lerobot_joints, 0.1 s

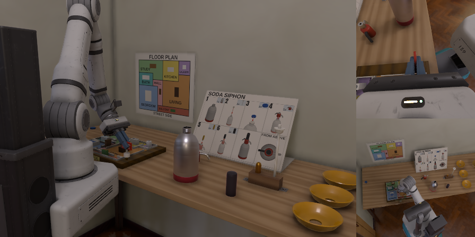R joints -15 25 138 -44 56 -16, 339 -58 82, -25 -66 -71, -94 35 0, 5. Torso joints 428. Base. Camera -632 -533 422, 94 26 -21, 27 -96 2
{"j1.pos": -15.0, "j2.pos": 25.2, "j3.pos": 138.2, "j4.pos": -43.9, "j5.pos": 56.0, "j6.pos": -16.4, "grip.pos": 4, "t1.pos": 427.7, "forward.pos": 0.0, "left.pos": 0.0, "turn_left.pos": 0.0}

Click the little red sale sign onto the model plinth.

{"j1.pos": -15.0, "j2.pos": 25.5, "j3.pos": 138.1, "j4.pos": -44.1, "j5.pos": 55.8, "j6.pos": -16.1, "grip.pos": 0, "t1.pos": 427.7, "forward.pos": 0.0, "left.pos": 0.0, "turn_left.pos": 0.0}
